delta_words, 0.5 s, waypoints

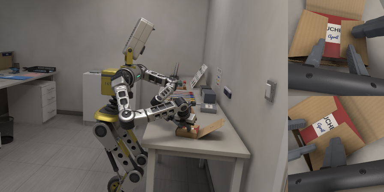R 284 489 1317, 36 80 48, 81 -1 -59, 0. L 254 490 1375, 76 58 -31, -38 0 -93, 43. Base. Camera 1337, 1 23 97, 100 -5 0

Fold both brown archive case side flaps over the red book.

R right 7 up 16 near 24 tipaway 3 cw 4 tipright 2 L down 6 tipleft 1 B500500500
